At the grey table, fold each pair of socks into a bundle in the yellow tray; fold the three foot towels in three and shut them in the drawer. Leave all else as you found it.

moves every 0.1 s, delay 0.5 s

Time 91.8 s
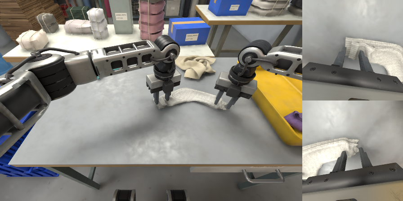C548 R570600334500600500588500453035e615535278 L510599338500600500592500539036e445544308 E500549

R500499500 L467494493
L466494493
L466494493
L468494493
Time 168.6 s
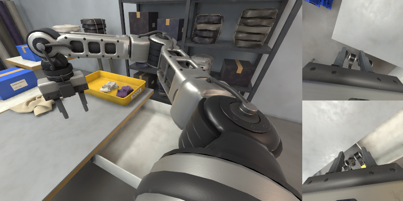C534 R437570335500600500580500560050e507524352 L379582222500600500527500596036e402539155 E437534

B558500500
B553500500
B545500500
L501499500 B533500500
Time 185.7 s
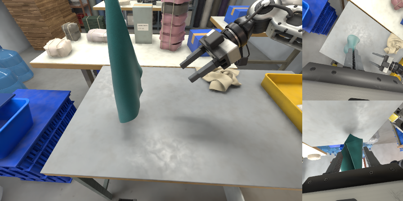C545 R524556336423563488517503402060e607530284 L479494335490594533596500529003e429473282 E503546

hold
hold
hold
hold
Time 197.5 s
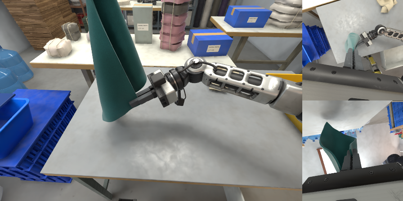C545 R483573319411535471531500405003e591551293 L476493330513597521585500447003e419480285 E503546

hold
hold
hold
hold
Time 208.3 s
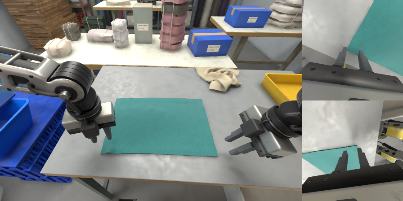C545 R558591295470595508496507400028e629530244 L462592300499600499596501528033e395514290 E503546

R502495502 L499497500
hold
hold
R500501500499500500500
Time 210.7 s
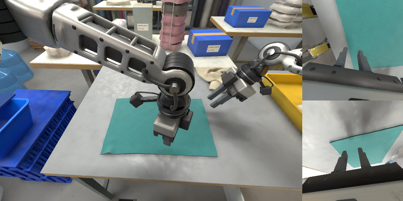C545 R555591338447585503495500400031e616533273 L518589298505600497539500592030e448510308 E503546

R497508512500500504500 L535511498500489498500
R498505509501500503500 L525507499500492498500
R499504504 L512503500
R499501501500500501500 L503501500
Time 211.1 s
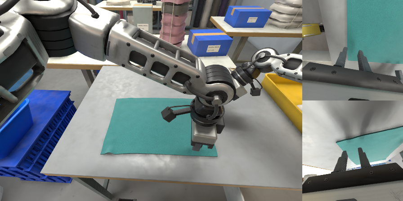C545 R554595345440580504494500400031e613537277 L538595296509600498518500598030e466515306 E503546

hold
hold
R501505501 L501506501
R502509502 L503511502
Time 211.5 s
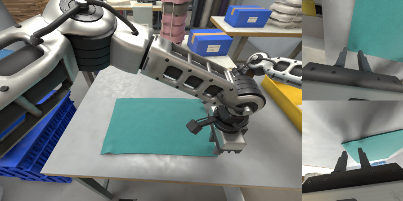C545 R553598349436577504495500400031e610540280 L549598296511599499505500600030e475518303 E503546

R502511502 L504513502500500501500
R501510501 L503511502
R501506501 L502507501
hold
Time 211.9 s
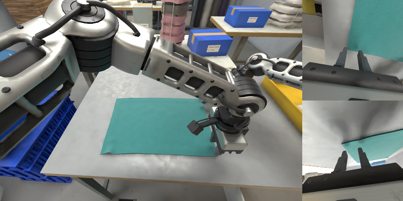C545 R553599349436577504495500400031e610541280 L550599296511599500505500600030e476519303 E503546

R500500500500500500497
R500500500500500500509
L500500500
hold
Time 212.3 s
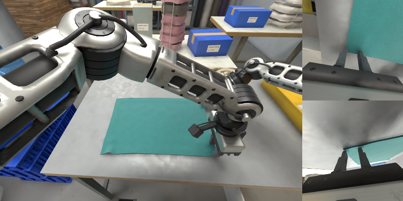C545 R553603350436576504494500400031e609543281 L551604297510599499505500600030e478523302 E503546

hold
hold
R499501500 L500501500
hold
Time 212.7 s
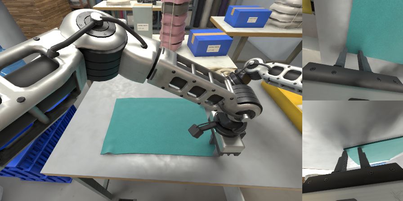C545 R553603350436576504494500400030e609543281 L551604297511599500505500600030e478523302 E503546

R499501500 L500502500
R499501500
L500502500
R499502500 L500502500
R499502499500500500490 L500502501500500500490
R499501497500500500490 L501502503500500500490
R500502496500500500491 L501502504500500500490
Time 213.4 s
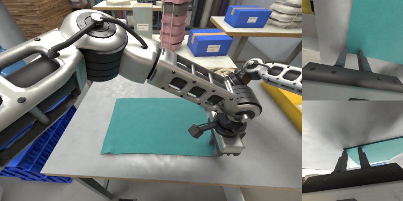C545 R553603350436576504494500400030e609543281 L551605297511599500505500600030e478523303 E503546

R500502495 L500502504500500501490
R500502496500500499495 L500502505500500501490
R500502496 L500503504500500500496
R499503496499500500495 L500503504500500500494
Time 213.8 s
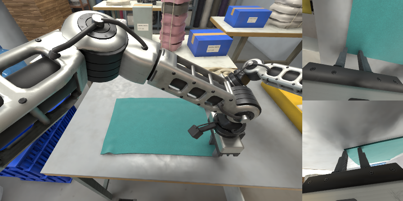C545 R553603350436576504494500400020e609543281 L551605297511599500505500600021e479523303 E503546

R500503497499500500495 L500502503
R500503498
L500503501
L500503501
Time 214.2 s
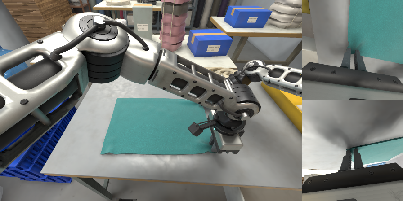C545 R552603348436577504495501400009e610543280 L551605299510600500505500600007e479524303 E503546

R500503499500500500490
hold
hold
R499497499499500497500 L498496501500500497500
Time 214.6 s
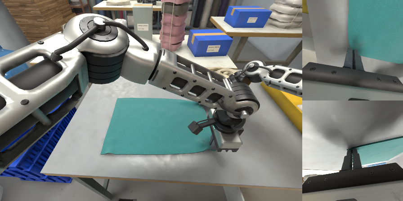C545 R552603347436577504494500400004e611543279 L551605300510600500505500600004e479524303 E503546

R499490499498500495500 L496488501500501495500
R498481500499500493500 L494480501499501493500
R497476500499500491500 L493475500499500492500
R493476501499500491500 L490474501499500492495
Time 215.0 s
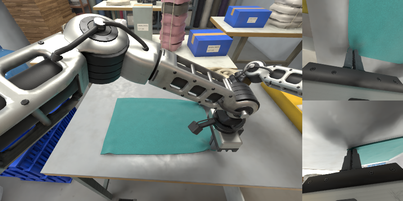C545 R552603347436576504494501400003e611543279 L551605300510600500505500600004e479524303 E503546

R488479501499500491500 L487477501499500493500
R491487501 L491487500500500496500
hold
hold
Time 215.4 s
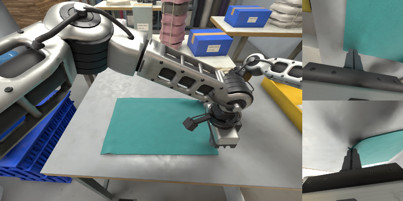C545 R552598347442582503494500400003e611539280 L549598300518598499506500600001e473521305 E503546

hold
L502503500500500502511
L505506499500500504530
L507510498500500506500
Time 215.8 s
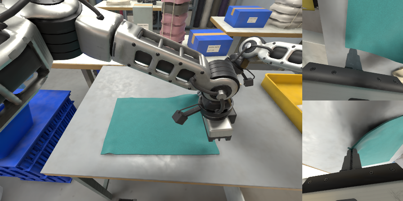C545 R548590347451587502494499400003e609533283 L545591300526596499506500600000e463515307 E503546

L508512499500499507508
L507513500501500507500
L505515500501500506500
L503516499500500504500
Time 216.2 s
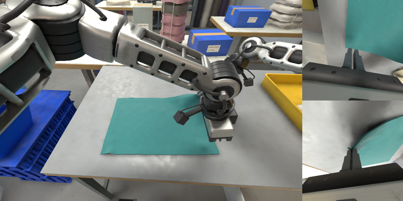C545 R548590347451587502494499400003e609533283 L546592300523597499506500600030e465516307 E503546

L503515499500500502500
L502512500500500502500
L501508500
L501504500
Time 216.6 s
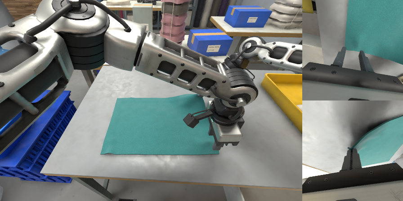C545 R548590347451587502494499400003e609533283 L549598300513599499506500600038e474520304 E503546

L500502500
hold
hold
hold
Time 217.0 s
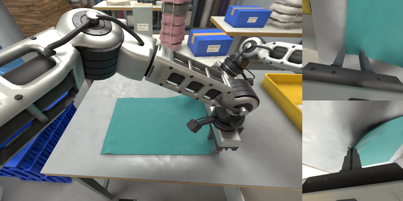C545 R548590347451587502494499400003e609533283 L550603299510599499506500600038e477523303 E503546

L500501500
hold
L501502500
hold
L500501500
L500501500501500500490
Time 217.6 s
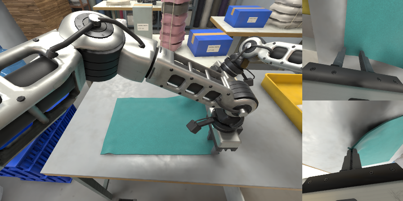C545 R548590347451587502494499400003e609533283 L550604299510599499506500600038e477523303 E503546

L500502502500500500490
L500502504500500500490
L500501505
L500502504500500500494
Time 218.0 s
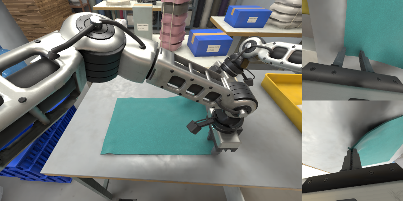C545 R548590347451587502494499400003e609533283 L550604299510599499506500600038e478524303 E503546

L501502505
L500502505500500500494
L500502504
L500502504
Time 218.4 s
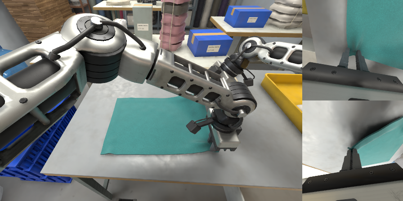C545 R548590347451587502494499400003e609533283 L550605300510599499506500600019e478524303 E503546

L500503504
L500502503
hold
hold
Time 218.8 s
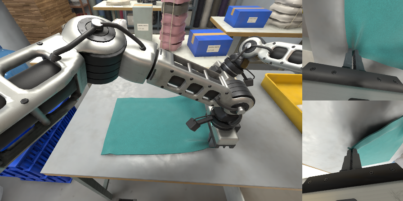C545 R548590347451587502494499400003e609533283 L551605302510599499506500600005e477525303 E503546

hold
L499499500
L498495500
L497491499
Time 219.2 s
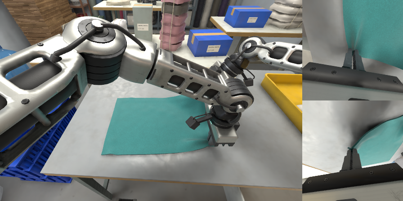C545 R548590347451587502494499400003e609533283 L551605303510599499506500600005e477525303 E503546

L496488499
L496487499500500499500
L496487499500500498500
L495487500500500497500
L494488500500500496500
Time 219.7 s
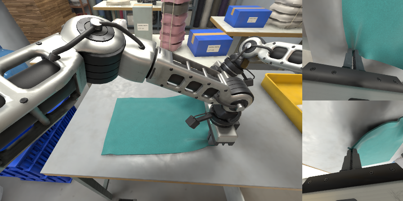C545 R548590347451587502494499400003e609533283 L550603303510599499506500600005e476524303 E503546

L493489500499500496500
L493489500499500496500
L495491500500500497500
L497494499500500498500
